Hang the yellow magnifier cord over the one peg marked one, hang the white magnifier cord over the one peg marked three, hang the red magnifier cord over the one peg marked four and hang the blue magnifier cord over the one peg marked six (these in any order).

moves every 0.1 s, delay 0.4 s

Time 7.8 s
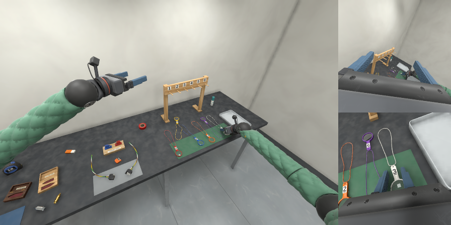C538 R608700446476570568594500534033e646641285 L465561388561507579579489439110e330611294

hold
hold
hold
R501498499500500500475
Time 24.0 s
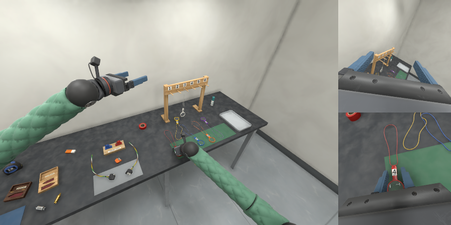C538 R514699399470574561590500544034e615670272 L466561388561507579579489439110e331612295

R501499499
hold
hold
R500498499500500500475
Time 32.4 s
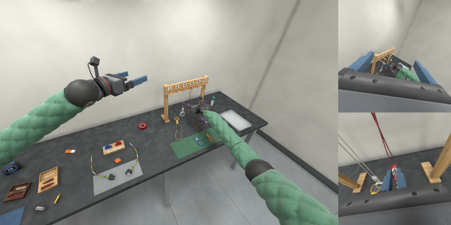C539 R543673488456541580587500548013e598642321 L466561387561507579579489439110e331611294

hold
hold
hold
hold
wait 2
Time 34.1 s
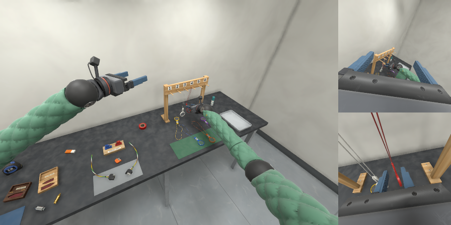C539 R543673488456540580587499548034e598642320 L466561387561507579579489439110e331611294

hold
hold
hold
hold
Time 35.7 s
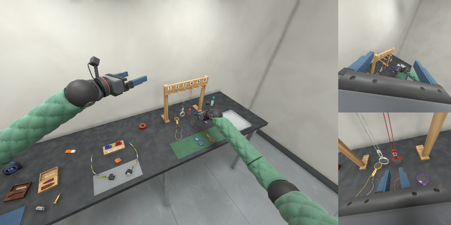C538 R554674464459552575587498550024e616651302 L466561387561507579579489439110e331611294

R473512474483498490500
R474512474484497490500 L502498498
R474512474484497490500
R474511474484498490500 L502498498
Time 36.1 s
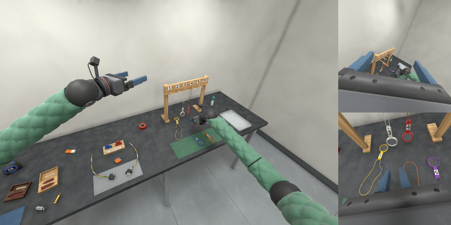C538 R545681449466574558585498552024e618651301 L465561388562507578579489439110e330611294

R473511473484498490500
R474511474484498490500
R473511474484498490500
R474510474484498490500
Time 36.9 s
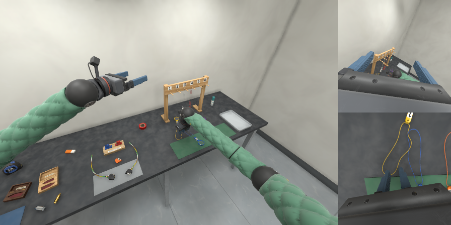C539 R522692427491598515581499558024e604645315 L466561388561507579579489439110e331611294

hold
hold
hold
R500499499
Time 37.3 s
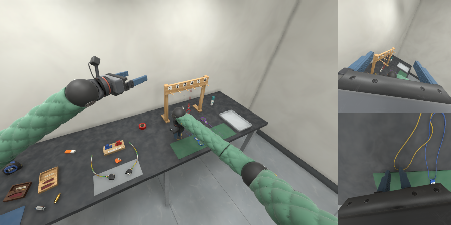C539 R515695420500600501580500560024e595645319 L466560387561507579579489439110e332611294

hold
hold
R501499499
hold
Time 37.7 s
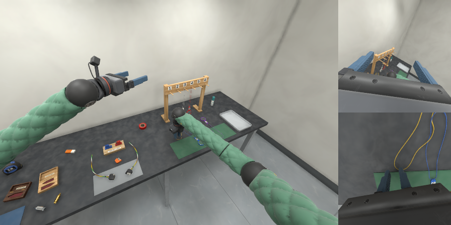C539 R515695420500600501580500560024e594644320 L466560387561507579579489439110e332611294

hold
hold
hold
hold
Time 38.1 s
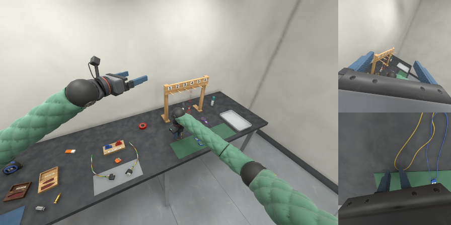C539 R515695420500600501580500560024e594645320 L466560387561507579579489439110e332611294

hold
hold
R500500500
R500506502
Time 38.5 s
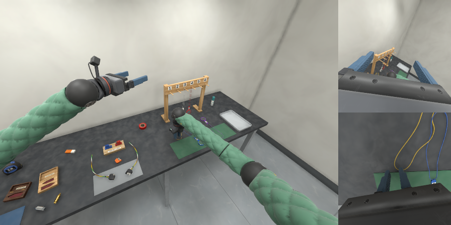C539 R515695420500600501580500560024e594645320 L466560387561507579579489439110e332611294

R501511503500501500500
R501512502
R501509500
R500507499
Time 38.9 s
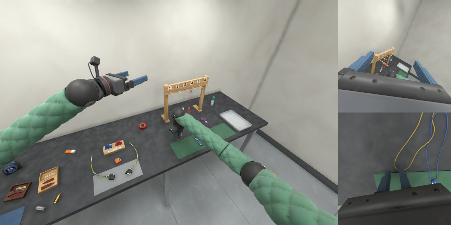C539 R515696420500600501580500560024e594645320 L466560387561507579579489439110e332611294

R501506499
hold
hold
R501500499500500500476
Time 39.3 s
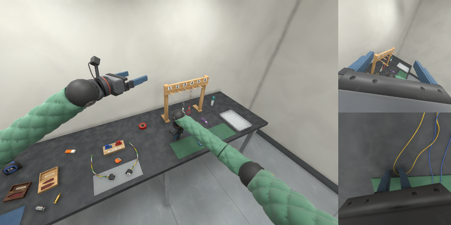C539 R515700421500600500581500559024e592645320 L466560387561507579579489439110e332611294

L501499499
hold
hold
R500501499
hold
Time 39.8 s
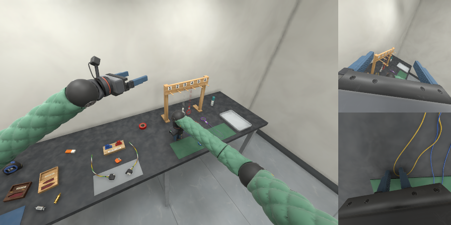C538 R515702422500600500581500559024e592645320 L466560388561507579579489439110e332611294

R500500499501499500500
R501497501503495500500
R501494503506491499500
R502490505508487499500
R502487506510485499500
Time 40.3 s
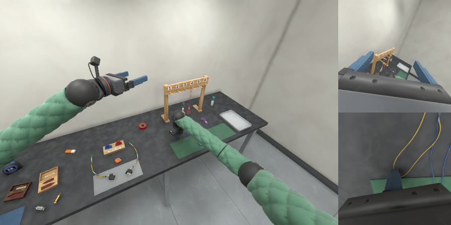C538 R515702422500600500581500559000e592645320 L466561388561507579579489439110e332611294

R502484507511485498500
R501482508511484498500e507494502
R502480509510484498500
R502479510510484499500
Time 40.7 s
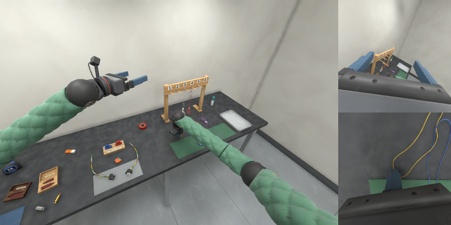C539 R515700423501600508573494568000e595644320 L466561388561507579579489439110e331611294

R502477510510484499500
R503477510510484498500
R501475511511484498500
R501475511511485499500
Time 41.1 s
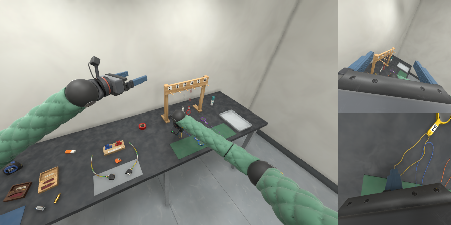C539 R516694427500597523555480581000e601641320 L466561387561507579579489439110e331611294

R502476510510485499500
R501476509509485499500
R502475510510485498500
R501476509510486498500
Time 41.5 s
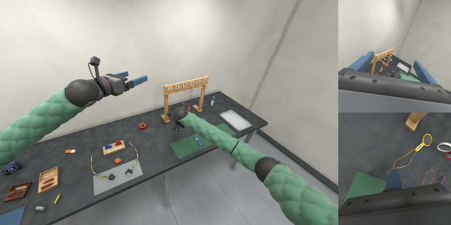C539 R516684432495593537534466588000e608636321 L466561387561507579579489439110e331611294

R501477509509486499500
R501477509509486499500
R501477509510485499500
R502478508509486499500
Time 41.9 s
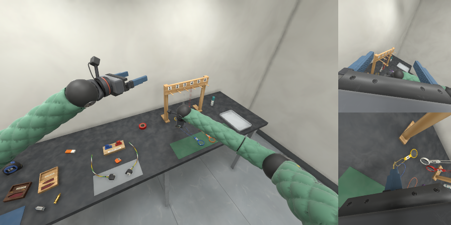C539 R516674437488587548513453587000e615631322 L466561387561507579579489439110e331611294

R502476509509486499500
R500476508509486499500
R501478506508488499500
R501478505507490499500
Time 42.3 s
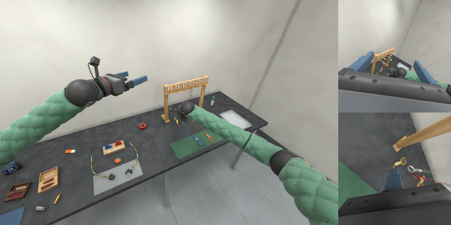C539 R516665441479580556494441581000e620626322 L466561387561507579579489439110e331611294

R500477504506491499500
R499477503505492499500e499492505
R499476503505492499500
R499476503505492500500
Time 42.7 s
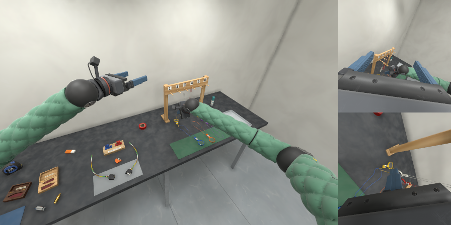C539 R517656445469573561478432570000e625621323 L466561387561507579579489439110e331611294

R499476502504493500500
R497475501503495500500
R495475501502498500500
R495474501
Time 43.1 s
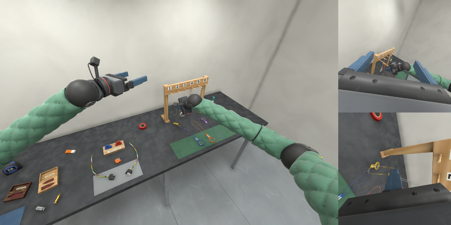C539 R516647447462568562468427560000e627617324 L466561387561507579579489439110e331611293

R494475500
R495475501
R496478501
R497483500
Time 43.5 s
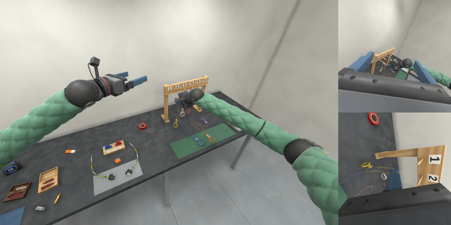C539 R514637448458565563464424554000e629612326 L466561387561507579579489439110e331611293

R497486500
R497487500
R498490500
R499493499
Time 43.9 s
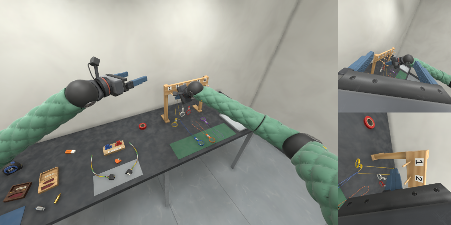C539 R512627449458565563464424554000e628608329 L466561387561507579579489439110e331611293

R500496499
hold
hold
hold
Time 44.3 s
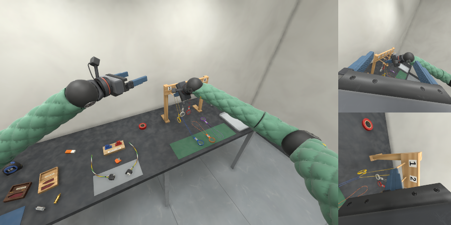C539 R511623450458565563464424554000e626606330 L466561387561507579579489439110e331611293

hold
hold
R501498497
hold
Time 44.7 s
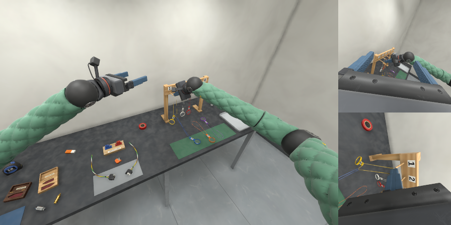C539 R510622450458565563464424554000e626605331 L466561387561507579579489439110e331611293

hold
hold
hold
hold
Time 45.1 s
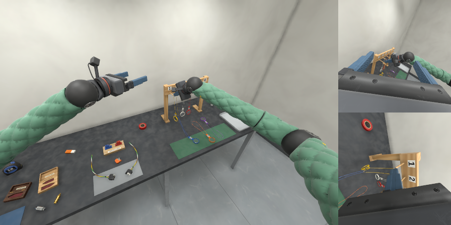C539 R510622450458565563464424554000e626605331 L466561387561507579579489439110e331611293

hold
hold
hold
hold
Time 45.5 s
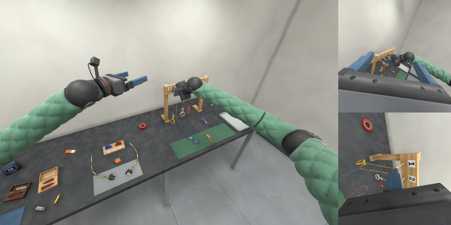C539 R510622449458565563464424554000e627605331 L466561387561507579579489439110e331611293

hold
hold
hold
hold
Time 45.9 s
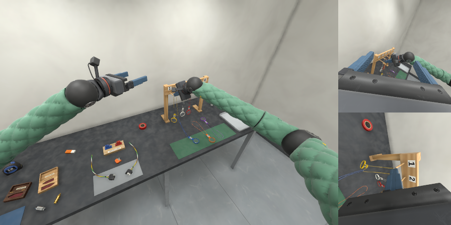C539 R510622449458565563464424554000e627605331 L466561387561507579579489439110e331611293

hold
hold
hold
hold
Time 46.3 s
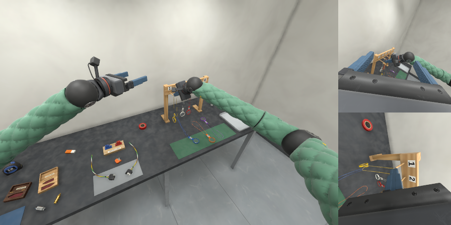C539 R510622449458565563464424554000e627605331 L466561387561507579579489439110e331611293

hold
hold
hold
hold
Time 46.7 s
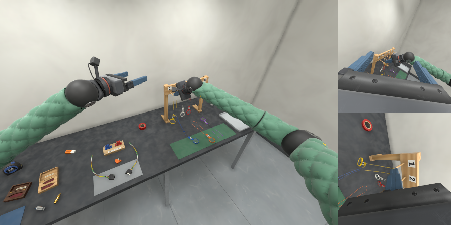C539 R510622449458565563464424554000e627605331 L466561387561507579579489439110e331611293

hold
hold
hold
hold
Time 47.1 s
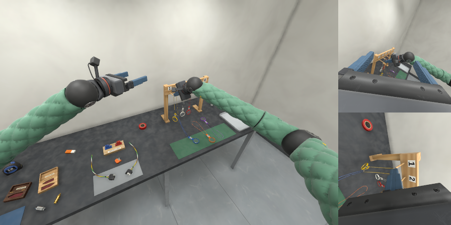C539 R510622449458565563464424554000e627605331 L466561387561507579579489439110e331611293

hold
hold
hold
hold
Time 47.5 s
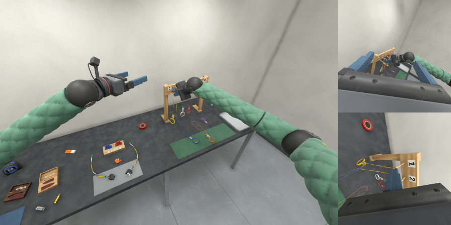C539 R510622449458565563464424554000e627605331 L466561387561507579579489439110e331611293

hold
hold
hold
hold
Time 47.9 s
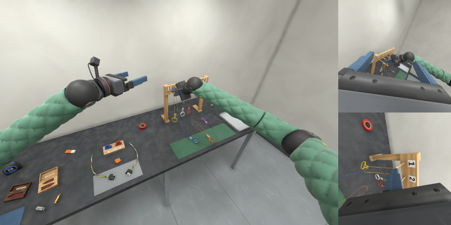C539 R510622449458565563464424554000e627605331 L466561387561507579579489439110e331611293

hold
hold
hold
hold
